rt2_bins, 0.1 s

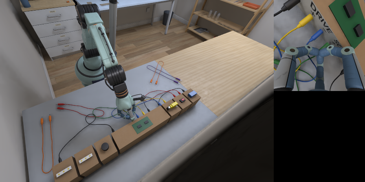R 633 -25 38, 43 7 -90, 38 -92 11, 1, tips 0 -8 133, 7 4 129, -7 6 134. Base. Camera 885 -189 636, -50 38 -78, 54 84 6

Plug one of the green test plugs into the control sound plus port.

0 129 128 128 128 117 128 246 128 130 126 125 126 125 131 126 124 128 128 128
